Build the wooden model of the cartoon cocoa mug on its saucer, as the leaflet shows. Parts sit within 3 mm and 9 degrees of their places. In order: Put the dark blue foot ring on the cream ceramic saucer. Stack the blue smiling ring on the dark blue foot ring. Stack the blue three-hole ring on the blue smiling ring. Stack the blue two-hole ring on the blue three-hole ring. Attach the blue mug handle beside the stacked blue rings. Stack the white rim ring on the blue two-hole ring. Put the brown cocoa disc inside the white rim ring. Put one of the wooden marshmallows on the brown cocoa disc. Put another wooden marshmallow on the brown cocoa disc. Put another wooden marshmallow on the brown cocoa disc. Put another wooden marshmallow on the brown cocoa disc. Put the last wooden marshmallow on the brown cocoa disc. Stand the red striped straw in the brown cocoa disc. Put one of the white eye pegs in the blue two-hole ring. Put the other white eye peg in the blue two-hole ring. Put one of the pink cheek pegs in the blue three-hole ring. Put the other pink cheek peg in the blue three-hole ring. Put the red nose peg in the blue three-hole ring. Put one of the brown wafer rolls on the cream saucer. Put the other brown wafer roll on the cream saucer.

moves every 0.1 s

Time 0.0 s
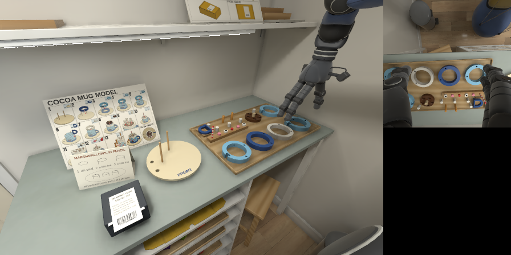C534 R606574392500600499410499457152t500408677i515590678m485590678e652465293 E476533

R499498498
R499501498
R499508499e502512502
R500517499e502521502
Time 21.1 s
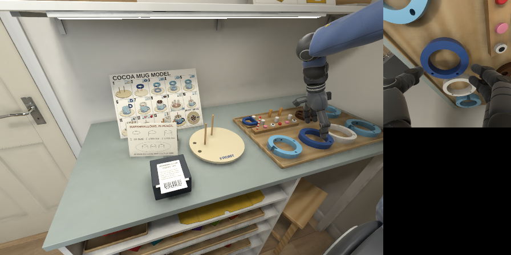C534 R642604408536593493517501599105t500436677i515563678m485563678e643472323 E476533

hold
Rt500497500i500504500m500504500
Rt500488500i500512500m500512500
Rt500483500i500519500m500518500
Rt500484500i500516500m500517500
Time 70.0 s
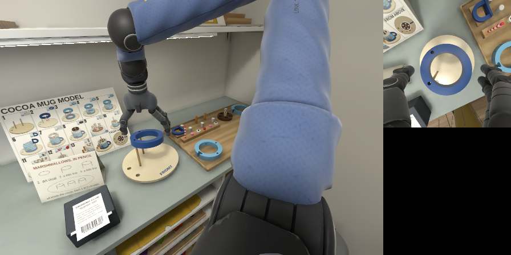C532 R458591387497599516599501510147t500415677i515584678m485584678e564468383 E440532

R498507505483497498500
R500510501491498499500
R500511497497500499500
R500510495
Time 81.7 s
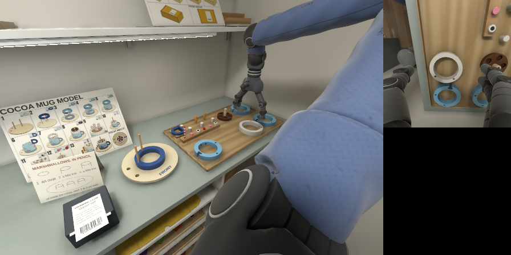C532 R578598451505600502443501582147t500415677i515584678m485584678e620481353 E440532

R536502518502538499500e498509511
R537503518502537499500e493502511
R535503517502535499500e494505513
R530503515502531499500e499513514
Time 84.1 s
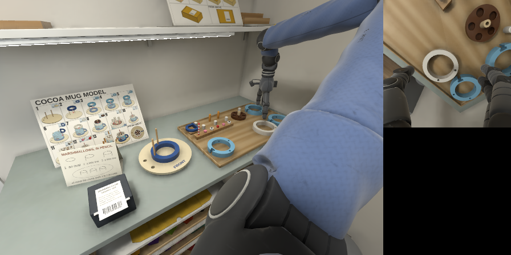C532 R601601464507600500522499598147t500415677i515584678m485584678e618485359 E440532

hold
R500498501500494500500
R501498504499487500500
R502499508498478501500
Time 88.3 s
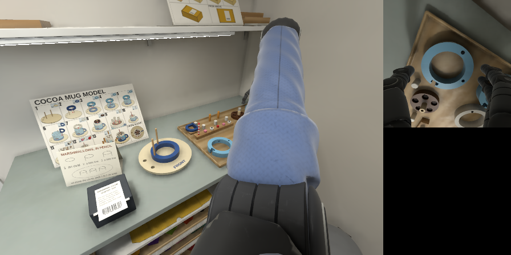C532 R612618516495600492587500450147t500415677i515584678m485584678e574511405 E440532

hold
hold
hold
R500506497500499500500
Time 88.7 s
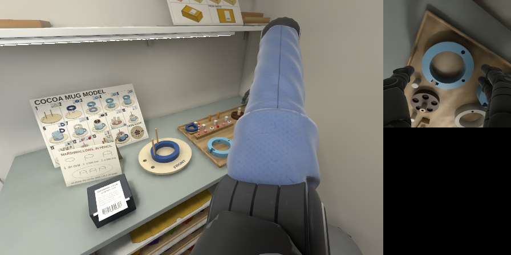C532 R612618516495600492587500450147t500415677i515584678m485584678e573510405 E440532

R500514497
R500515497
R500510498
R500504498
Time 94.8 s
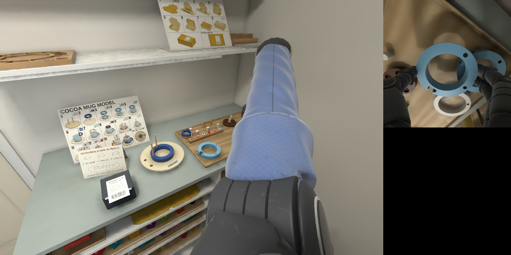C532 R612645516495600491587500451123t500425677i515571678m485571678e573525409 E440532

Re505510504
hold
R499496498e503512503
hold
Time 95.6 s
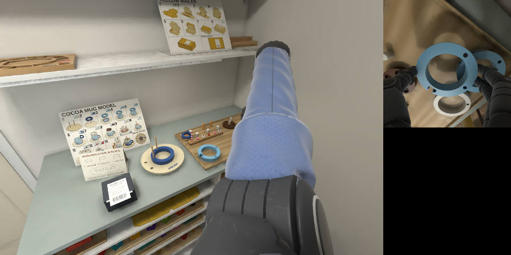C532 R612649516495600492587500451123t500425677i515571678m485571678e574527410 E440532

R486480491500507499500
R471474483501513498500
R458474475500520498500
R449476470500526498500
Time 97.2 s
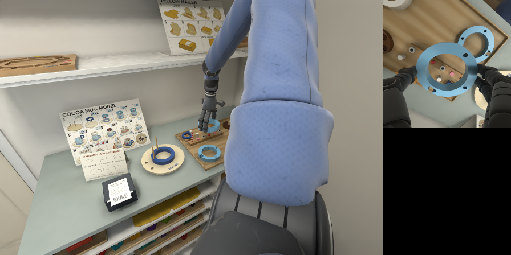C532 R524629465500600502446502416123t500425677i515571678m485571678e553466382 E440532

R444493467501529500500e523512505
R442494466501530500500e516515509
R442494467501530501500e502512510
R441494467501530501500e491509511
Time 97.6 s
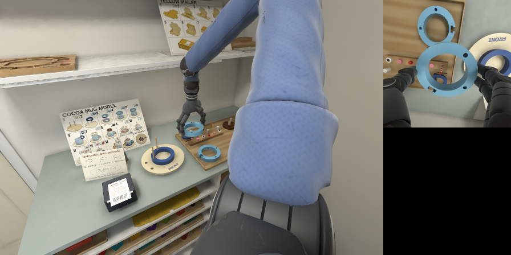C532 R499627451502600504415503448123t500425677i515571678m485571678e559468383 E440532

R441495466502530501500e485509512
R442496465502530501500e480509513
R444496467502530502500e476509513
R447497469502528502500e474509513
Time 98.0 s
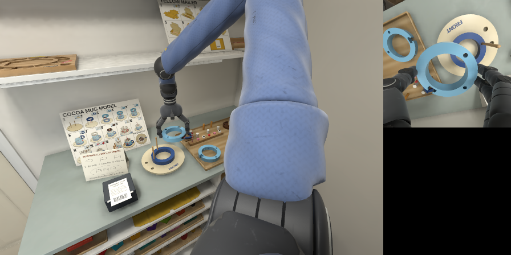C532 R475626436503600506400504491123t500425677i515571678m485571678e550470387 E440532

R452498471501525502500e474509512
R463498478501519502500e485514514
R475498485501514502500e498520516
R488498492e504517512
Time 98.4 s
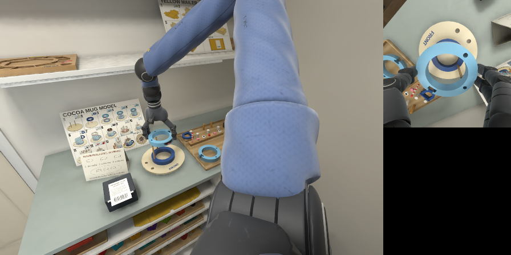C532 R461627428504600507402503518123t500425677i515571678m485571678e543474392 E440532

R497498496500502501500
hold
hold
hold
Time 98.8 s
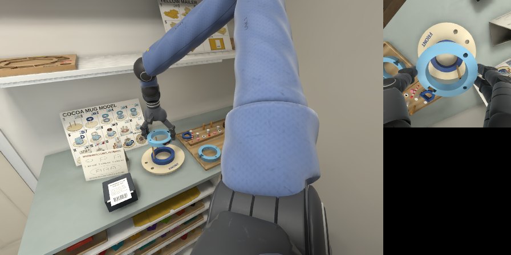C532 R460626428503600507402502518123t500425677i515571678m485571678e544476393 E440532

hold
R502498499
hold
hold
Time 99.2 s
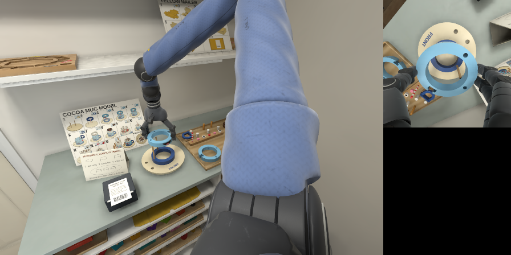C532 R460626428503600507402502518123t500425677i515571678m485571678e544476393 E440532

hold
hold
R501500498
R502502498
R502502499
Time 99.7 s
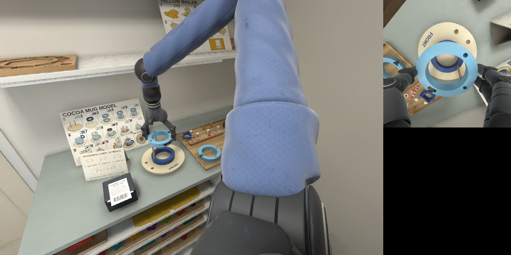C532 R461627428503600507402502518123t500425677i515571678m485571678e544476393 E440532

R502502499
R502503499
R502503498
R501503498
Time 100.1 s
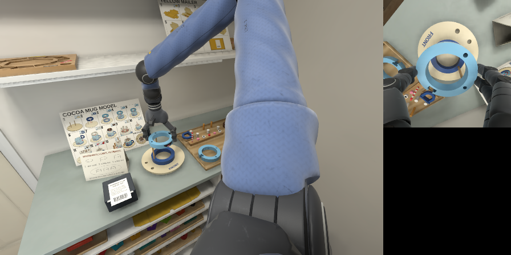C532 R461629428503600507402502518123t500425677i515571678m485571678e544477394 E440532

R500503498
R500503498
R500503498
hold
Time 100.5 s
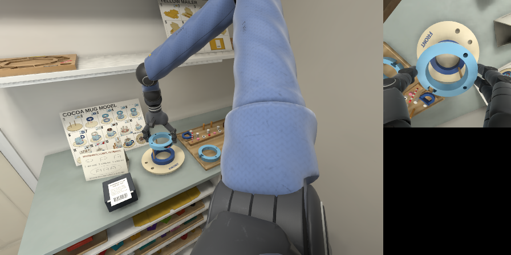C532 R461632428503600507402502518123t500425677i515571678m485571678e544478395 E440532

hold
hold
hold
R501508499
R501518499
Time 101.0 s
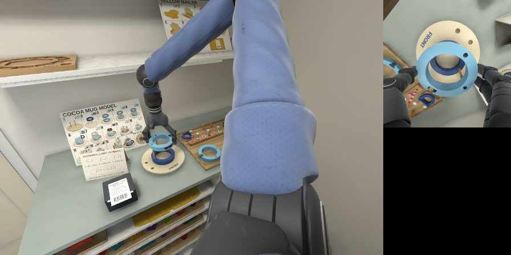C532 R461634428503600507402502518123t500425677i515571678m485571678e543479396 E440532

R500525499
R500527498
R500528498
R500526498e491517512
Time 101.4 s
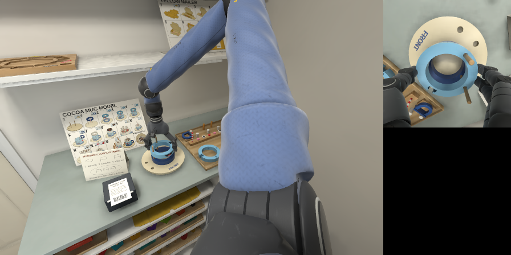C532 R461647428504600507402502518123t500425677i515571678m485571678e539486400 E440532

R501519498e493513509
R501512498
hold
R500500499
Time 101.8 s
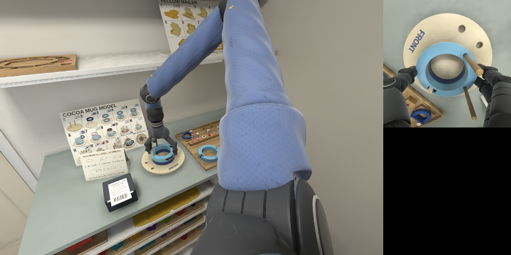C532 R461652428503600507402502518123t500425677i515571678m485571678e537490403 E440532

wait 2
Rt500524502i500481501m500480501
Rt500508501i500494501m500493501
Rt500499500i500501500m500501500
Rt500498500i500502500m500502500
Rt500498500i500503500m500503500
Rt500497500i500504500m500504500
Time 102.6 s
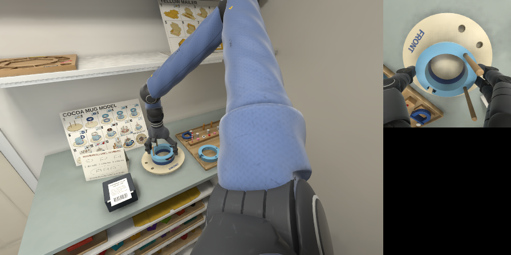C532 R461652428503600507402502518129t500421677i515573678m485573678e537490403 E440532

R501498498t500494500i500508500m500508500
Rt500496500
Rt500499500i500504500
Rm500501500
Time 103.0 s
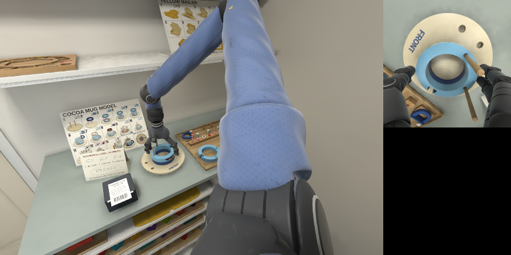C532 R461652428503600507402502518141t500417677i515581678m485580678e537490403 E440532

R500496499
R500487499
R500475499
R500460498
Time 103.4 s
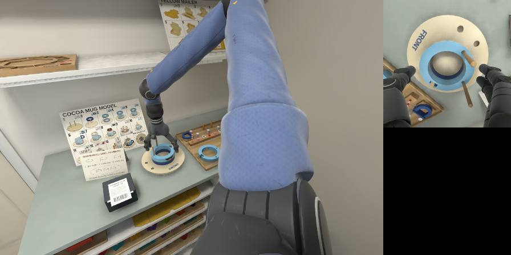C532 R461645428503600507402502518140t500418677i515581678m485581678e540487401 E440532

R500451498e512477484
R500457498e509480485
R500470499e504488491
R500485500e501495497
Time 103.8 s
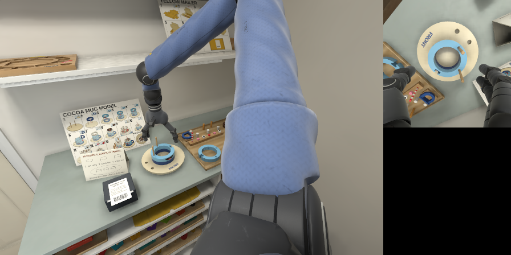C532 R461629428503600508402501518140t500418677i515581678m485581678e544478395 E440532

R500495500e499499500
hold
hold
hold
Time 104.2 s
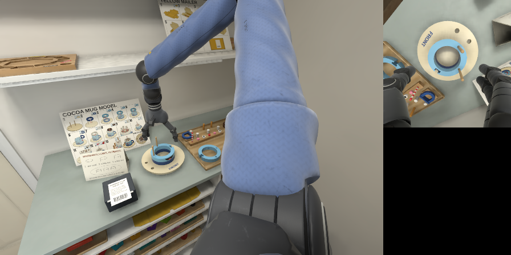C532 R461629428503600507402502518140t500418677i515581678m485581678e544477394 E440532

hold
R500498498
R500498498
R500498498
hold
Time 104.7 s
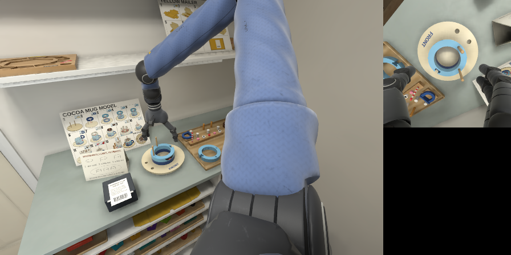C532 R461629428503600507402502518140t500418677i515581678m485581678e544477394 E440532

hold
R505496499500493500500t500497500i500504500m500503500
R511494499499486499500
R519494500498476499500m500503500
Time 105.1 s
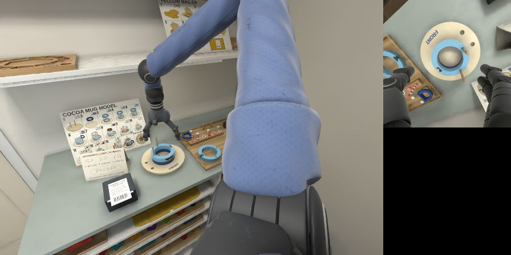C532 R464628428503600507400503503146t500415676i515584678m485583678e546476393 E440532

R525495502497468499500e515494493
R529496503497463498500
R529497502498461498500
R530500502498460498500
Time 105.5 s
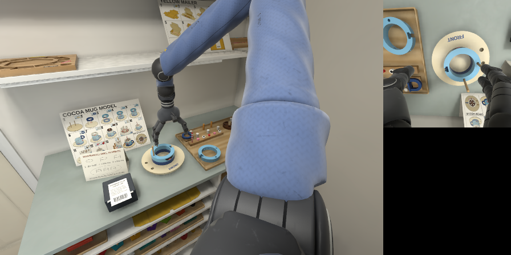C532 R475627430502600504410503456147t500415676i515585678m485584678e554473388 E440532

R530501502497461499500e509493492
R530501503497461499500
R530502502498460499500
R530503502498460499500
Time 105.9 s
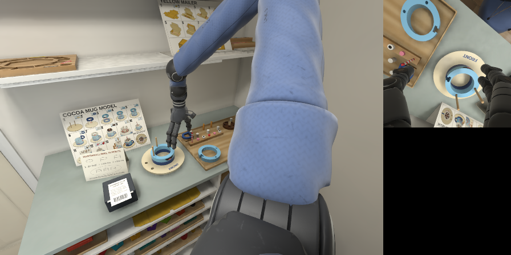C532 R489629432501600500458500409147t500415676i515585678m485584678e559469384 E440532

R531504502498460500500e502495494
R531504503498460501500e501494494
R530505502498461501500e500496496
R530507503498461501500e498498498
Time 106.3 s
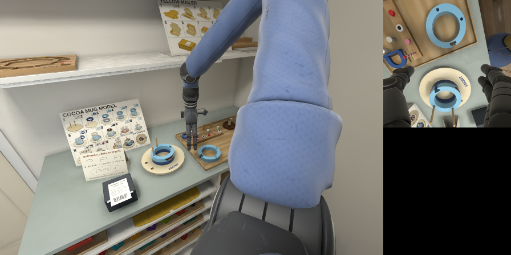C532 R502631434500600497518497402147t500415676i515585678m485584678e560465380 E440532

R530508503498460501500
R530509502499461502500
R530511502499461502500
R531514502499460502500e492504507
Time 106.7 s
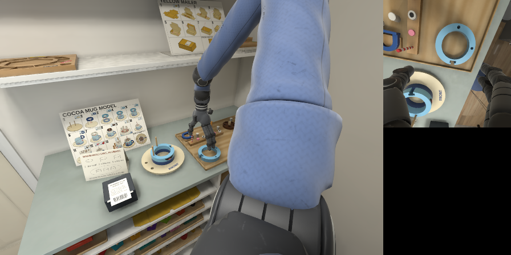C532 R514635435499600494565496424147t500415676i515585678m485584678e559464379 E440532

R530516503499461503500e494508510
R528520503499463503500e511518514
R526525501499467503500e513523517
R519526500499477502500e505522518
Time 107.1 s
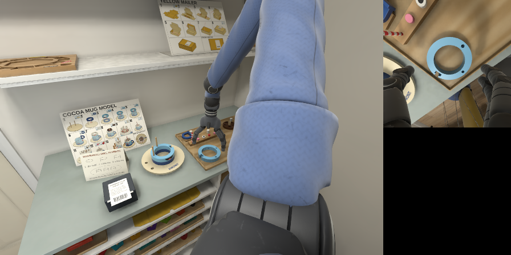C532 R527646437498600491596500473147t500415676i515585678m485584678e560468383 E440532

R509520500500488501500
R503511499
hold
hold
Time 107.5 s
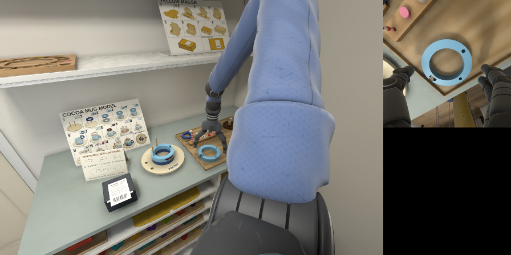C532 R528651437498600491598500480147t500415676i515585678m485584678e560472386 E440532

hold
R500509500500500499500
R500519502
R500521502
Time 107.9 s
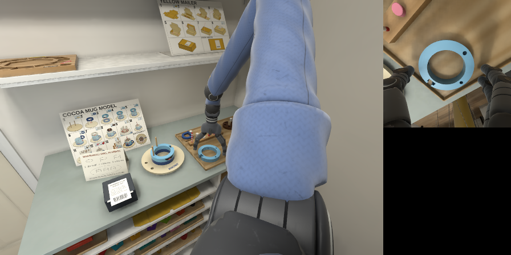C532 R528657438499600490598499480147t500415676i515585678m485584678e559476389 E440532

R500515501
R500507498
hold
hold
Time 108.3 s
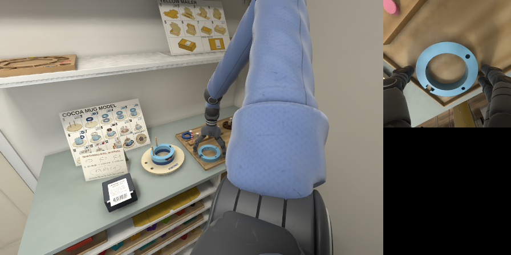C532 R528660438499600491598499480147t500415676i515585678m485584678e560479392 E440532

hold
hold
hold
R501499500
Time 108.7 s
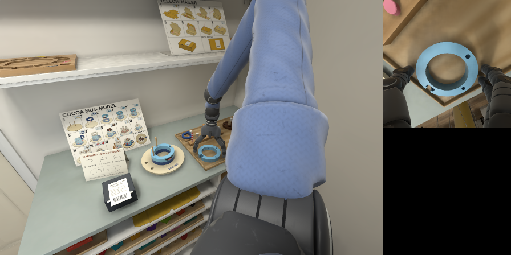C532 R528660438499600491598499480147t500415676i515585678m485584678e560479392 E440532

hold
hold
R500498499
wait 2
Rt500510500i500492500m500491500
Rt500514500i500488500m500488500
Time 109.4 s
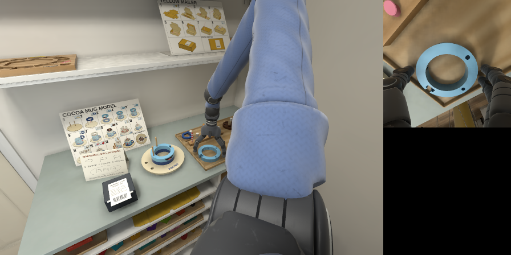C532 R528660439499600491598499480147t500415676i515584678m485584678e560479392 E440532

Ri500488500m500488500
Rt500503500i500489500m500488500
Rt500498502i500497501m500496501
Rt500512504i500490502m500489502
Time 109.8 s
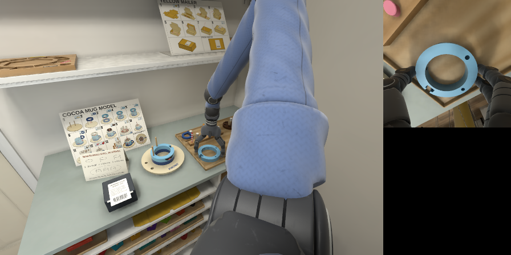C532 R528660439499600491598499480127t500422676i515571678m485572678e560479392 E440532

Rt500528504i500483503m500482503
Rt500532502i500479502m500478502
R501494498t500534501i500476501m500474501
R501485498t500533500i500475500
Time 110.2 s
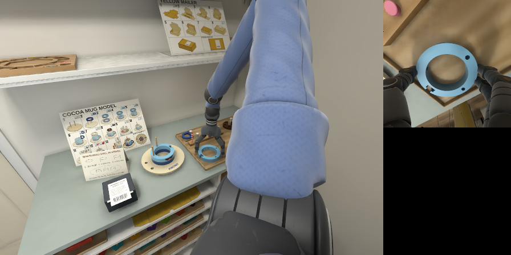C532 R528659438499600491598499480123t500426678i515571679m485572678e560479391 E440532

R500477499m500473501
R500475498
R500481498
R500491499
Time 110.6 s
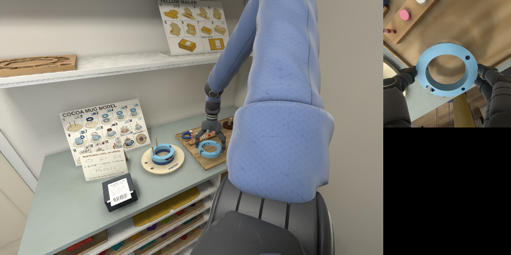C532 R528651439499600491598499480123t500426678i515571678m485572678e560472387 E440532

hold
hold
hold
R497488498500503500500
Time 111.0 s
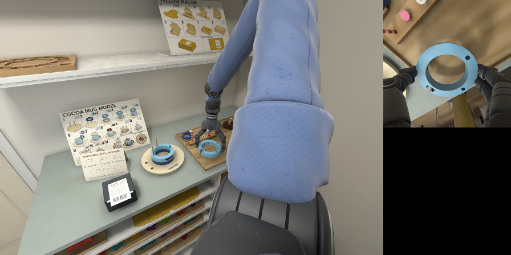C532 R528651439499600491598499480123t500426678i515571678m485572678e560472386 E440532

R493477497501509499500
R484471496502520498500e502490490
R477472494502529498500e504494493
R472476494501535498500e507499497
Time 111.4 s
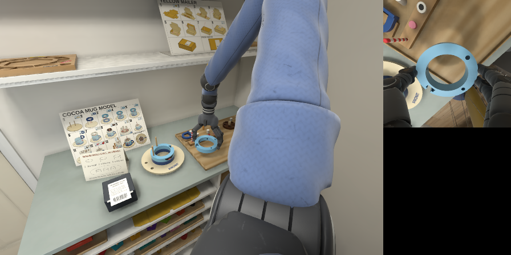C532 R523642438499600493591498460123t500426678i515571678m485572678e561467381 E440532

R471481495501538498500e507503501
R471485495502539498500e506506503
R470485494502539498500e505507505
R470487493502538499500e503509507
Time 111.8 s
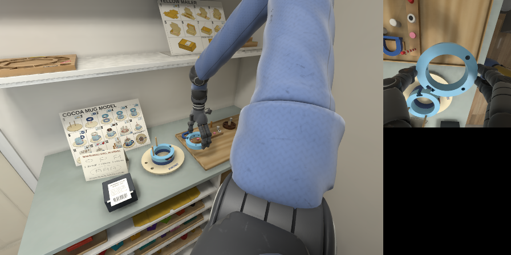C532 R510635436499600496554497416123t500426677i515571678m485572678e565467381 E440532

R470488494502538499500e502510508
R470489494502539499500e501511509
R471490494502539500500e499511510
R471491493502538500500e497511512
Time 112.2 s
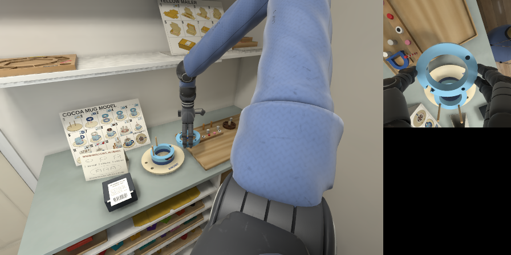C532 R497630434500600499499499400123t500426677i515571678m485572678e565470383 E440532

R470492493502538501500e495512513
R470493494502538501500
R471493494502538501500
R471493494503538502500
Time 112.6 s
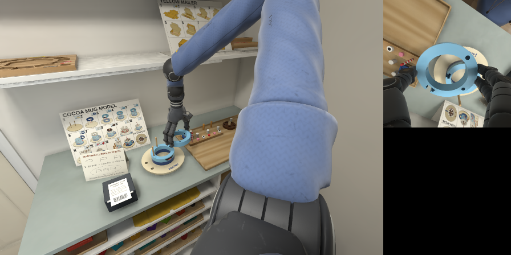C532 R483628431500600503438502421123t500426677i515571678m485572678e562474388 E440532

R471494494503538502500e488512512
R471495494502538503500e484511512
R471496494502538503500
R473497494502536503500
